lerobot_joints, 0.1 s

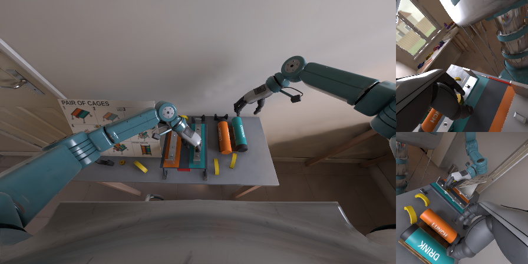R joints 79 44 -89 73 119 -64 -74, 507 -221 993, 0 0 -100, -1 100 0, 64, tips 15 7 124, 24 86 125, 7 86 125. L joints 50 24 -69 89 83 -70 -62, 371 27 898, 0 0 -100, 40 92 0, 17, tips 15 -25 125, 15 -70 126, 6 -44 74. Torso joints 405. Base. Head 0 57. Camera 108 1 1448, 54 0 -84, 0 -100 0
{"right_j1.pos": 79.3, "right_j2.pos": 44.4, "right_j3.pos": -89.0, "right_j4.pos": 72.5, "right_j5.pos": 118.8, "right_j6.pos": -64.0, "right_j7.pos": -73.7, "right_grip.pos": 66, "right_thumb_x.pos": 14.8, "right_thumb_y.pos": 7.4, "right_thumb_z.pos": 124.4, "right_index_x.pos": 23.9, "right_index_y.pos": 86.0, "right_index_z.pos": 125.2, "right_middle_x.pos": 6.7, "right_middle_y.pos": 85.9, "right_middle_z.pos": 125.2, "left_j1.pos": 49.9, "left_j2.pos": 23.9, "left_j3.pos": -68.7, "left_j4.pos": 88.6, "left_j5.pos": 83.0, "left_j6.pos": -69.6, "left_j7.pos": -62.4, "left_grip.pos": 18, "left_thumb_x.pos": 15.0, "left_thumb_y.pos": -24.6, "left_thumb_z.pos": 124.7, "left_index_x.pos": 15.3, "left_index_y.pos": -69.6, "left_index_z.pos": 125.5, "left_middle_x.pos": 5.9, "left_middle_y.pos": -43.6, "left_middle_z.pos": 74.5, "t1.pos": 404.9, "forward.pos": 0.0, "left.pos": 0.0, "turn_left.pos": 0.0, "pan.pos": 0.1, "tilt.pos": 57.3}

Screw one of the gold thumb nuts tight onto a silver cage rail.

{"right_j1.pos": 79.3, "right_j2.pos": 44.3, "right_j3.pos": -89.0, "right_j4.pos": 72.5, "right_j5.pos": 118.8, "right_j6.pos": -64.0, "right_j7.pos": -73.6, "right_grip.pos": 66, "right_thumb_x.pos": 14.8, "right_thumb_y.pos": 7.5, "right_thumb_z.pos": 124.4, "right_index_x.pos": 23.9, "right_index_y.pos": 85.8, "right_index_z.pos": 125.2, "right_middle_x.pos": 6.7, "right_middle_y.pos": 85.8, "right_middle_z.pos": 125.2, "left_j1.pos": 49.8, "left_j2.pos": 19.9, "left_j3.pos": -70.1, "left_j4.pos": 88.4, "left_j5.pos": 80.2, "left_j6.pos": -68.8, "left_j7.pos": -58.5, "left_grip.pos": 16, "left_thumb_x.pos": 14.4, "left_thumb_y.pos": -25.5, "left_thumb_z.pos": 124.3, "left_index_x.pos": 15.1, "left_index_y.pos": -65.7, "left_index_z.pos": 124.9, "left_middle_x.pos": 5.8, "left_middle_y.pos": -43.6, "left_middle_z.pos": 74.6, "t1.pos": 404.9, "forward.pos": 0.0, "left.pos": -0.1, "turn_left.pos": 0.0, "pan.pos": 0.1, "tilt.pos": 57.3}
